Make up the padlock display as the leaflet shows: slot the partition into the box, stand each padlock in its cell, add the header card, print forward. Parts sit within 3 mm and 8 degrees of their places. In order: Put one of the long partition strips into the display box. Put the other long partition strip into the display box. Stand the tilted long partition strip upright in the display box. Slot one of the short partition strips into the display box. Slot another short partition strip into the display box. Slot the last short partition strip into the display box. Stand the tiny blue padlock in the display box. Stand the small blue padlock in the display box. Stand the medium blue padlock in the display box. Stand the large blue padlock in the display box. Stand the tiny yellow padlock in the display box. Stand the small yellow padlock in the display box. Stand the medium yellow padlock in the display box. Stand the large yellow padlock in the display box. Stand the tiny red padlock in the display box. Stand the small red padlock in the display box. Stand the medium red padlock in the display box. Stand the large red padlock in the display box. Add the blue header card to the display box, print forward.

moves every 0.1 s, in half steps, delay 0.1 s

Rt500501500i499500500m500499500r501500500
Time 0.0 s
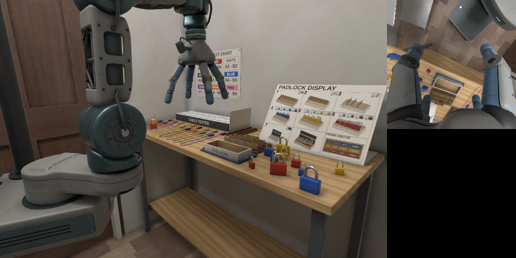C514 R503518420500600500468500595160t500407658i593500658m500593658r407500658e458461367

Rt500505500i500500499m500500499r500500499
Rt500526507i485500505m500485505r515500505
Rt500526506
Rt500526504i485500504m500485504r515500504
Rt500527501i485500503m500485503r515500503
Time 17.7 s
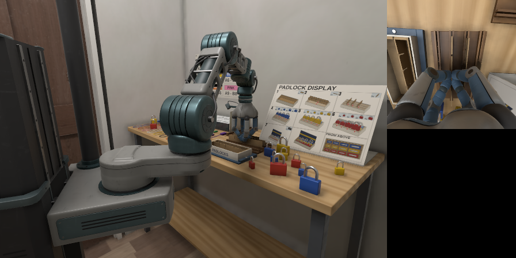C514 R556571487500600500600500493001t500490657i511500656m500510657r490500656e521483428

R444452450498504496500
R427466435498506496500
R421482431498504496500e451462425
R421494431498504498500
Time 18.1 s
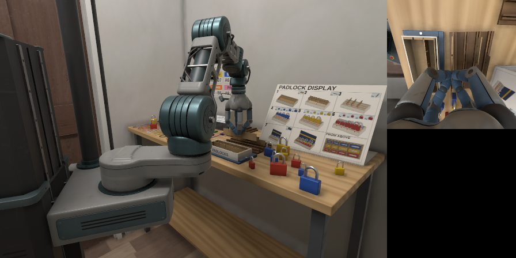C514 R548562480502600500600498491002t500490657i511500656m500511657r489500657e513474418

R429498435498504498500
R451510455
R472520476496502500500
R487516491
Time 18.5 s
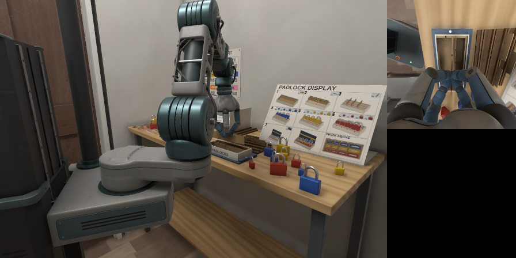C514 R532562466505600499599495489002t500490657i511500656m500511657r489500657e505468404

hold
hold
hold
R500502500
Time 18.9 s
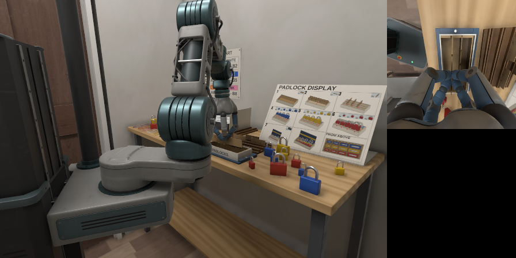C514 R530564464504600498599496488002t500490657i511500656m500511657r489500657e505468405

R502504498502498502500
R502508498502496502500
R502510498
R500510498
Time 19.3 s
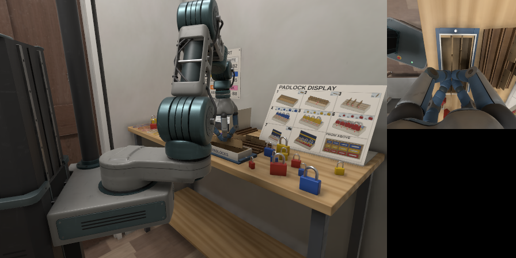C514 R530564464503600499599496489002t500490657i511500656m500511657r489500657e505468404

R500508498
R500508500
R498506502
R498504504
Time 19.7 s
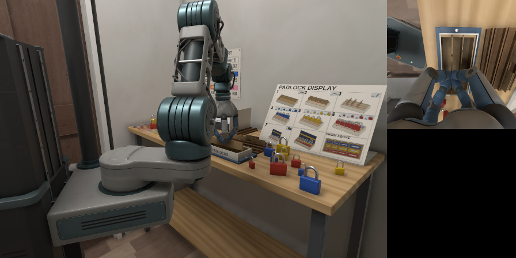C514 R530566464503600499599497490002t500490657i511500656m500511657r489500657e505469405

R498504502502500502500
R500506500504500502500
R502510496504500504500
R502510498504500504500
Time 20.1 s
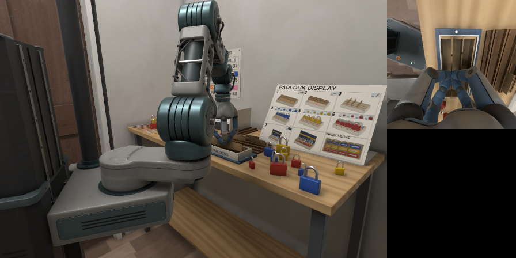C514 R530567465503600499599497490002t500490657i511500656m500511657r489500657e506469405

R502512498504500502500
R502512498
R502512500
R500512500
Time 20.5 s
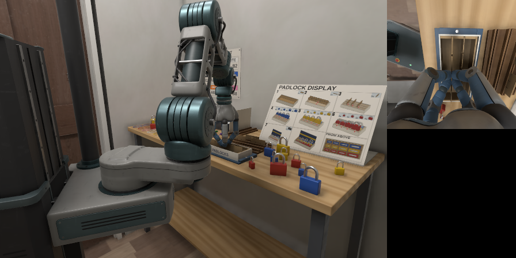C514 R530570464501600502599499490002t500490657i511500656m500511657r489500657e506469404

R500512500
R500510500
R500510500
R500510500
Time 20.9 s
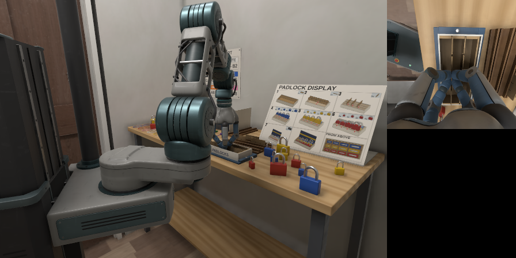C514 R530573464501600502599499490002t500490657i511500656m500511657r489500657e507470405

R500510500
R500508500
hold
hold
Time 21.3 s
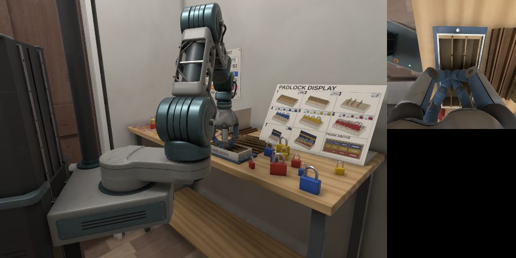C514 R530574464501600502599499490002t500490657i511500656m500511657r489500657e507470406

Rt500508495i489500494m500488493r511500494
R500504500t500501500i499500500m500499500r501500500
Rt500498500i502500500m500502500r498500500
Rt500496500i504500500m500504500r496500500
Rt500494500i506500500m500505500r495500500
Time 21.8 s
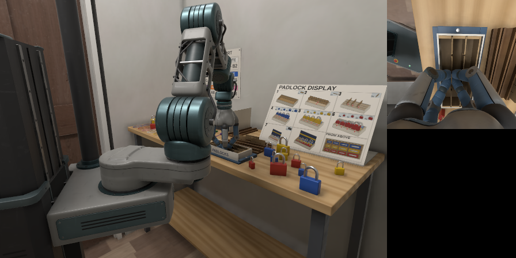C514 R530574464501600502599499490006t500488658i513500657m500513658r487500657e507470406

R500502500t500494500i506500500m500505500r494500500
Rt500493500m500505500r493500500
Rt500493501i504500501m500506501r493500501
Rt500493502i505500502m500507501r493500502
